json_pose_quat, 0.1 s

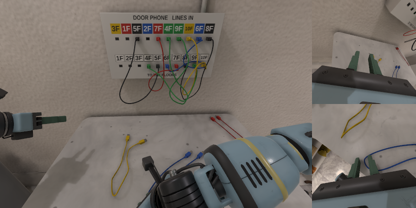R 422 39 763, 31 39 -87, 77 -64 -1, 24. L 590 355 929, 79 -38 -48, -25 -92 31, 28. Base. Head 2 31. Camera 241 3 1208, 86 3 -51, 3 -100 0
{"right": {"position": [0.422, 0.039, 0.763], "rotation": [0.112, -0.875, -0.410, -0.231], "gripper": 0.024}, "left": {"position": [0.590, 0.355, 0.929], "rotation": [0.202, 0.860, -0.036, 0.468], "gripper": 0.028}, "base": [0.000, 0.000, 0.000], "head": [0.035, 0.540]}

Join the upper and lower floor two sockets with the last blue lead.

{"right": {"position": [0.422, 0.038, 0.777], "rotation": [0.107, -0.878, -0.407, -0.230], "gripper": 0.028}}
